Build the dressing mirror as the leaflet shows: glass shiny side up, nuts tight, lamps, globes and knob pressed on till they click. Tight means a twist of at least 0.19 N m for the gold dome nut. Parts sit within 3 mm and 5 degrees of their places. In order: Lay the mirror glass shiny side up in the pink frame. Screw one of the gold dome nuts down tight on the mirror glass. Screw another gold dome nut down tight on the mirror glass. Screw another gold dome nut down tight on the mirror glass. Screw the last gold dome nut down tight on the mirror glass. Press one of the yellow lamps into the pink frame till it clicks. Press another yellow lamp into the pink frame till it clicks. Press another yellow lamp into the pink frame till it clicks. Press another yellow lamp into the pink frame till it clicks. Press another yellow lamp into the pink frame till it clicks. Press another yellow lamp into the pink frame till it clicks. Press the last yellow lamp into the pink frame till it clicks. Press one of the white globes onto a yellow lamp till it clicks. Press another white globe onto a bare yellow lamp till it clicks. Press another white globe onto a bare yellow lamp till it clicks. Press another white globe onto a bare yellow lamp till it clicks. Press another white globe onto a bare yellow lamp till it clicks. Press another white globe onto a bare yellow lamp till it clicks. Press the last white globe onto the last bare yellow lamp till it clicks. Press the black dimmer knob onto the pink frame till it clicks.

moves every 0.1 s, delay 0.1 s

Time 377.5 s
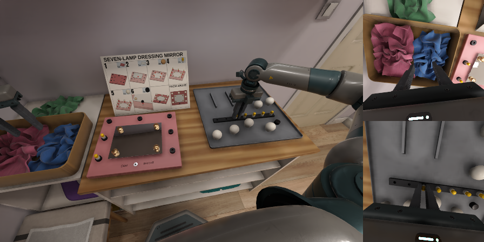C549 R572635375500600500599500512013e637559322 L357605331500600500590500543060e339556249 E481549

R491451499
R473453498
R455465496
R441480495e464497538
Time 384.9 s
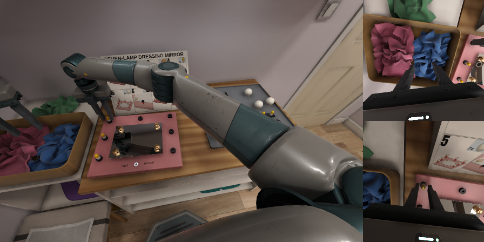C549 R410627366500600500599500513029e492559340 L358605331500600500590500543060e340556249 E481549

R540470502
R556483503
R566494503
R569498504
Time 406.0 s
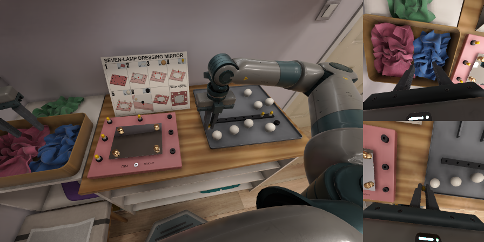C549 R527618343500600501599500512013e613561344 L357606331500600500590500543060e339557249 E481549

R442501469
R442501469
R445505470
R449509472
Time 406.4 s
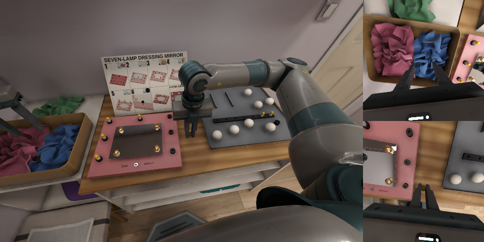C549 R506618333500600501599499512013e589563355 L357606331500600500590500543060e339556249 E481549

R459513477
R469516483
R482515489
R491512494
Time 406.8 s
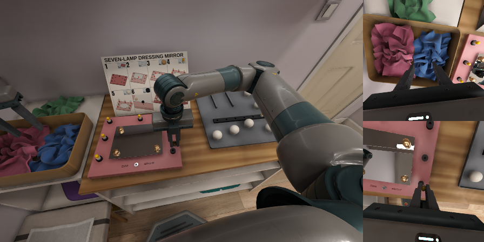C549 R492623326500600501599499512013e569567359 L357606331500600500590500543060e339556249 E481549

R498507498
R500503499
hold
hold
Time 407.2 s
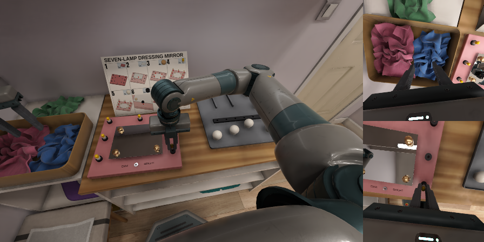C549 R490626325500600501599500512013e566570359 L357606331500600500590500543060e339556249 E481549

hold
hold
R502499500
R503500500
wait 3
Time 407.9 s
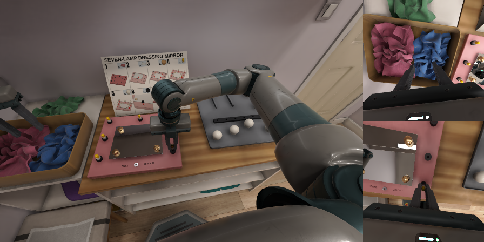C549 R490626325500600501599500512013e567570359 L357606331500600500590500543060e339556249 E481549

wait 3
R501503499
R501507499
R501510499
R501509500
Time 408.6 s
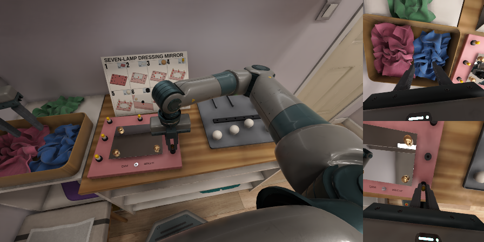C549 R491627325500600500599500512013e567571359 L357606331500600500590500543060e339556249 E481549

R501508500
R501507499
R501507499
R501506499
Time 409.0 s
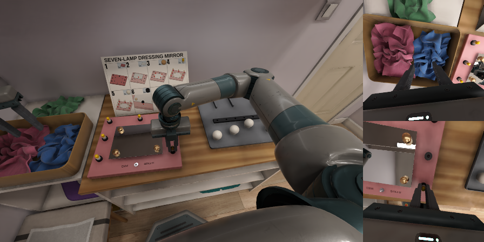C549 R490631325500600500599500512013e567573359 L357606331500600500590500543060e339556249 E481549

hold
hold
hold
R501501500
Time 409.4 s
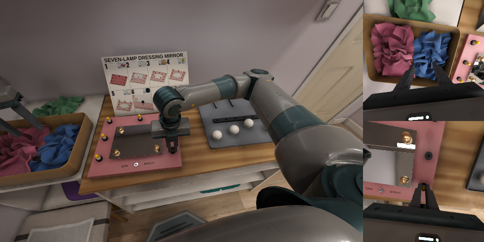C549 R490631325500600501599500512013e567574359 L357606331500600500590500543060e339556250 E481549

R501500500
R501498500
hold
R501497500
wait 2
R501497500500500500516
hold
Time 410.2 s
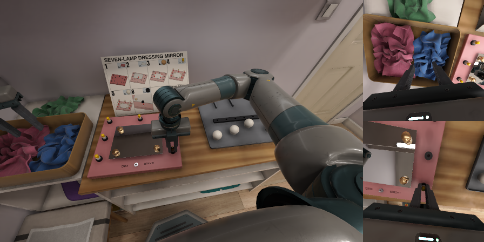C549 R490631325500600500599500512013e568574358 L357606331500600500590500543060e339556249 E481549

hold
hold
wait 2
R501492499
R503482499
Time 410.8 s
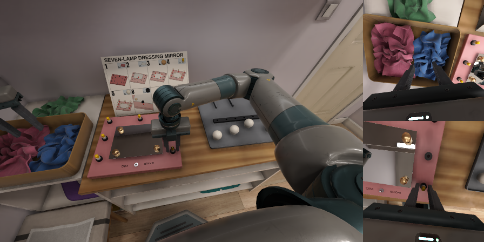C549 R490631325500600500599500512029e568573358 L357606331500600500590500543060e339556249 E481549

R511469503
R522463509
R538471517e546475496
R551484523
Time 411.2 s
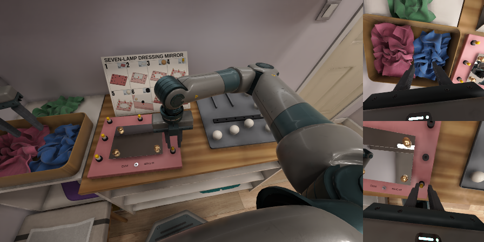C549 R494622326500600500599500512029e571567359 L357606331500600500590500543060e339556249 E481549

R560495527
R563499528
R564499528
R564499528
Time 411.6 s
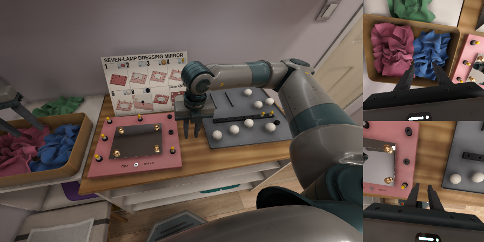C549 R512619335499600500599501512029e594563353 L357606331500600500590500543060e339556249 E481549

R563499529
R563500529
R563500529e554489459
R563499529
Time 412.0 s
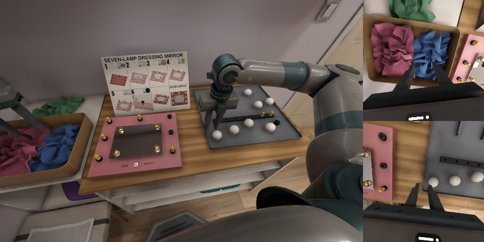C549 R534619345499600500599501512029e619561340 L357606331500600500590500543060e339556249 E481549

R563499528
R563499528
R563499528
R563499529
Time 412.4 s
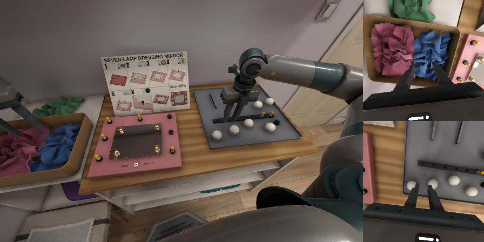C549 R556619355499600500599501512029e636557324 L357606331500600500590500543060e339556249 E481549

R562499529
R562500528
R562501528
R562502528
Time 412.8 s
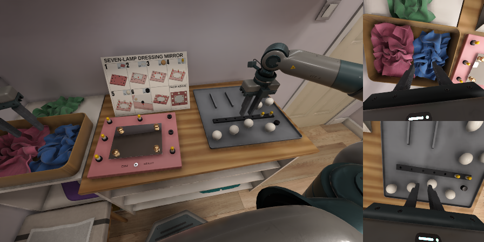C549 R578619366499600499599501512029e645555312 L357606331500600500590500543060e339556249 E481549

R560505528
R556509526
R546514521
R535517516
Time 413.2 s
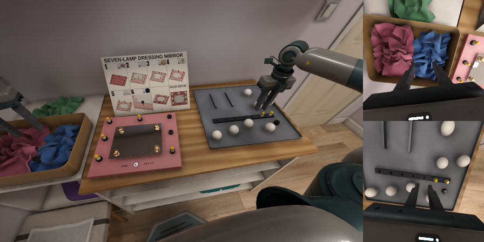C549 R599621376499600499599501512029e648554306 L357606331500600500590500543060e339556250 E481549

R521516509
R511513504
R504507501
hold
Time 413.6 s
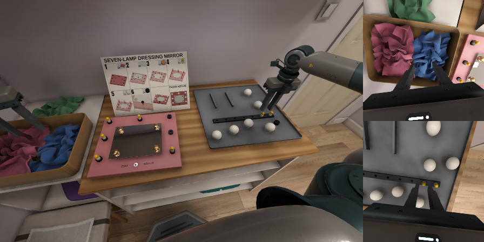C549 R609626380499600500599501512029e649554305 L357606331500600500590500543060e339556249 E481549

hold
R499499499
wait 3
R499499499
R498499499
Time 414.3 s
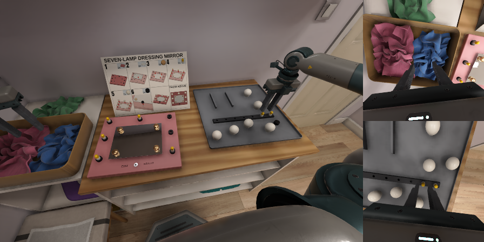C549 R609627380500600500599500512029e649554305 L357606331500600500590500543060e339556249 E481549

hold
hold
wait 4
R500505499
R500512498
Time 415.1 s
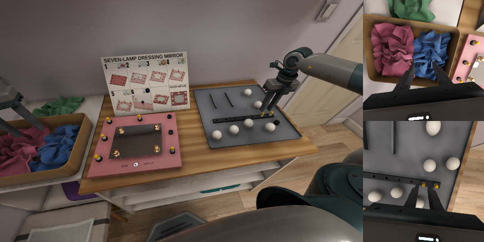C549 R609627380500600500599500512029e649554305 L357606331500600500590500543060e339556249 E481549

R500520498
R500523499
R500520499
R500514499
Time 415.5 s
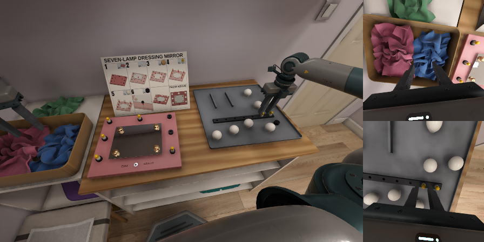C549 R609634380500600500599500512029e649555305 L357606331500600500590500543060e339556250 E481549

R500507499
hold
hold
R500499499500500500471
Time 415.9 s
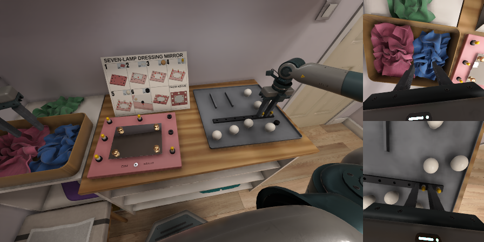C549 R609638380500600500599500512029e648556305 L357606331500600500590500543060e339556249 E481549

hold
hold
hold
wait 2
R500491499
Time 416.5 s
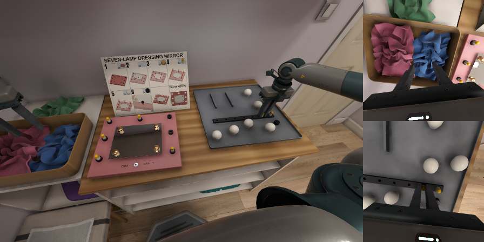C549 R609638380500600500599500512013e648556306 L357606331500600500590500543060e339556249 E481549

R499480499
R497463498
R491452496
R475453492e497493508
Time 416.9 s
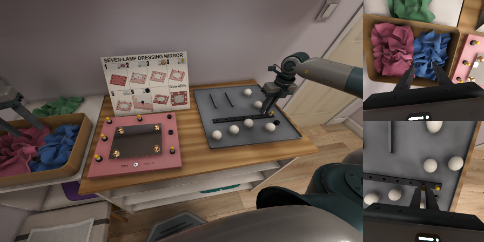C549 R608630380500600500599500512013e649555305 L357606331500600500590500543060e339556249 E481549

R457464488e492496515
R443479485e487499523
R436491483e484504526
R434497482
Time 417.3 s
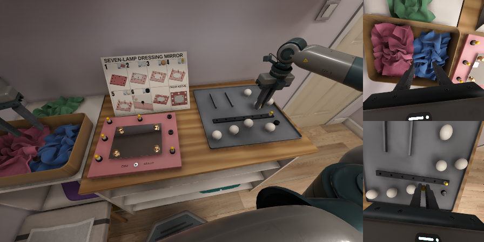C549 R594618376500600500599500512013e647553308 L357606331500600500590500543060e339556250 E481549

R434499481
R434499481
R434499482
R433499482
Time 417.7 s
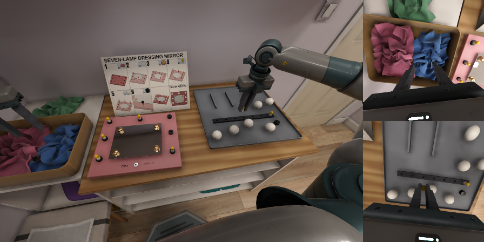C549 R570618370500600500599500512013e640556319 L357606331500600500590500543060e339556249 E481549

R433499482e462507540
R434499482
R434499482
R434499482
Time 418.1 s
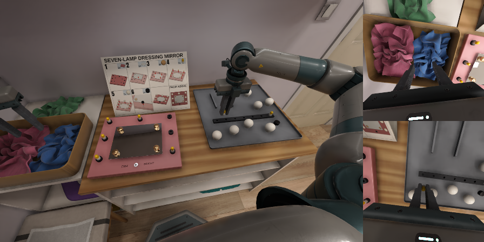C549 R547618365500600500599500512013e628559332 L357606331500600500590500543060e339556249 E481549

R434499482
R434499482
R433500482e437503534
R434501482e437503530
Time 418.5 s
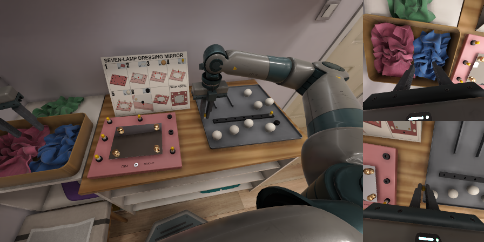C549 R523618359500600500599500512013e609562346 L357606331500600500590500543060e339556249 E481549

R435502482
R437504483
R441508483
R451513486
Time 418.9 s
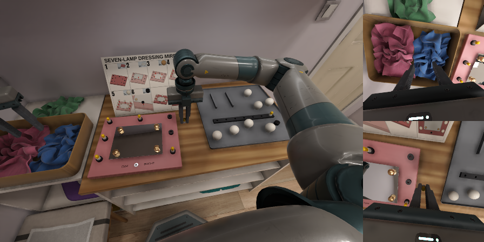C549 R500620353500600500599500512013e587563356 L357606331500600500590500543060e339556249 E481549

R463516489
R478515493
R489513496
hold
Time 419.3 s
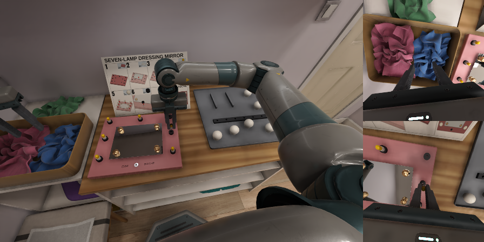C549 R488625350500600500599500512013e572567359 L357606331500600500590500543060e339556249 E481549

R500503499
hold
hold
hold
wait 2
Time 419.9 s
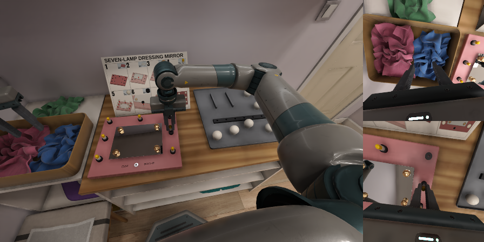C549 R487626350500600500599500512013e571568359 L357606331500600500590500543060e339556249 E481549

R503499500
hold
hold
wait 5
R501504500
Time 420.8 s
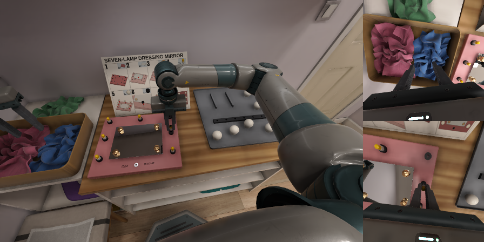C549 R488626350500600500599500512013e572568359 L357606331500600500590500543060e339556249 E481549

R501508500
R501511500
R501510499
R501509499
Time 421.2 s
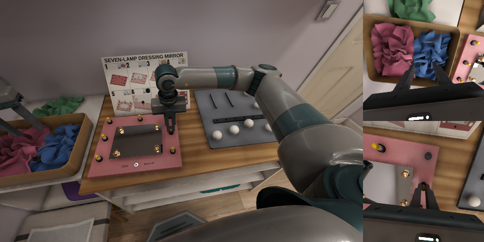C549 R488629350500600500599500512013e572570358 L357606331500600500590500543060e339556249 E481549

R501507499
R501506500
R501506500
hold
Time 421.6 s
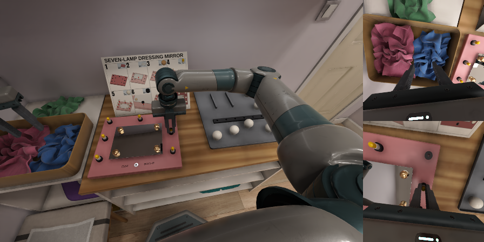C549 R488632350500600500599500512013e572571358 L357606331500600500590500543060e339556249 E481549

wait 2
R501502500
R501500500
R501499500
R501498500
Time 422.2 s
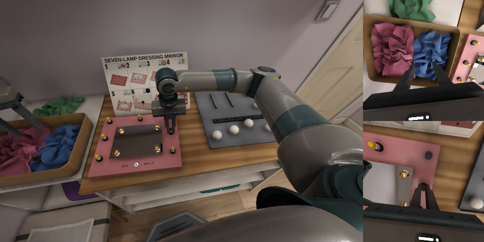C549 R488632350500600500599500512013e572572358 L357606331500600500590500543060e339557250 E481549

hold
hold
R501498500500500500516
hold
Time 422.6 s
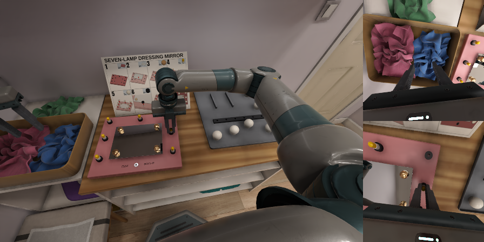C549 R488632350500600500599500512014e572572358 L357606331500600500590500543060e339556249 E481549

hold
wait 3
R501491499
R503482499
R510470501
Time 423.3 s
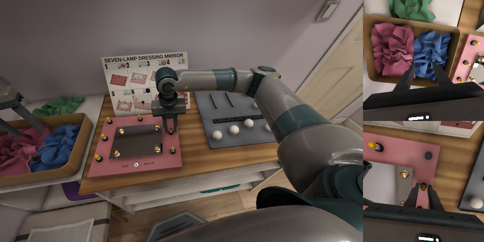C549 R488631350500600500599500512029e572571358 L357606331500600500590500543060e339556249 E481549

R521463504
R537470508
R553484512500501500500
R563495514
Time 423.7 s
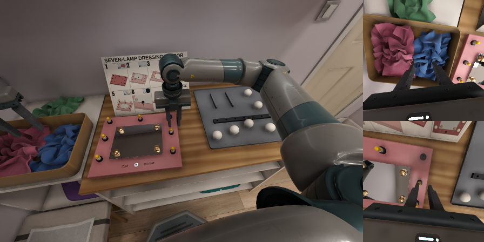C549 R494620351500600500599500512029e578565358 L357606331500600500590500543060e339556249 E481549

R566499515
R566499515500501499500
R565499515500502499500
R566499514e558492469
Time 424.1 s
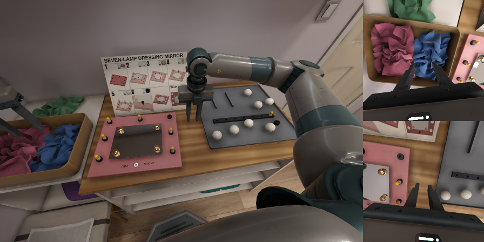C549 R515619357500600500599500511029e600563351 L357606331500600500590500543060e339556249 E481549

R566500514e554491467
R566499515500501500500
R566499515
R565499515500502500500
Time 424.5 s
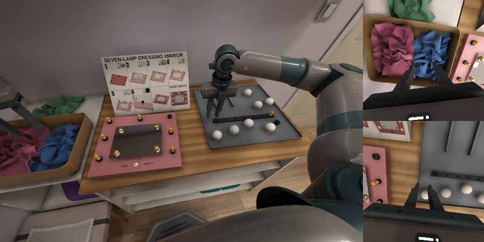C549 R538619362500600500600500509029e620560339 L357606331500600500590500543060e339556249 E481549

R565499515
R565499515
R565499515501501499500
R565499515501502499500
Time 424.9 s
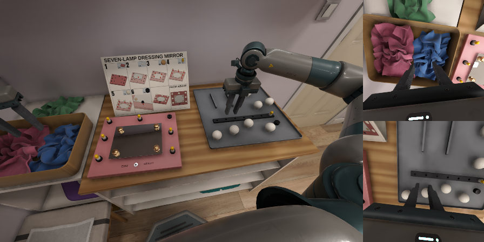C549 R561619367499600500600501508029e635558325 L357606331500600500590500543060e339556249 E481549

R565499515
R566499515
R566500515500501499500
R565501515500502499500
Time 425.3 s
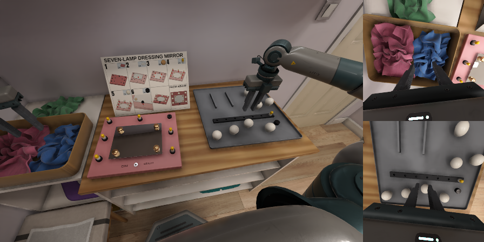C549 R584619373500600500600500506029e644555312 L357606331500600500590500543060e339556249 E481549

R564503514
R561506514
R557509513501501500500
R547513510
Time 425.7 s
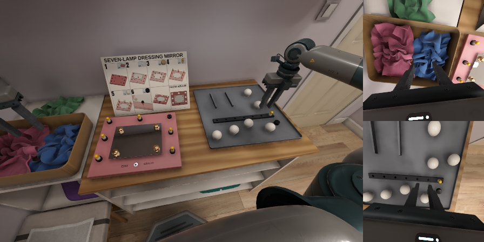C549 R607620378500600499600500504029e649553304 L357606331500600500590500543060e339556249 E481549

R536516507501501499500
R521515504
R510513502
R504507500
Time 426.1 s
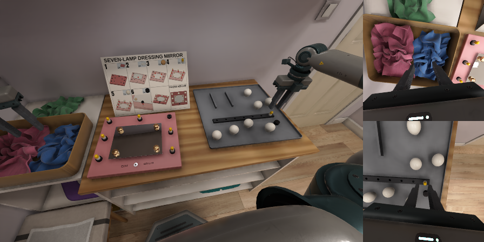C549 R621625381500600500600500503029e650553302 L357606331500600500590500543060e338556250 E481549

hold
hold
hold
hold
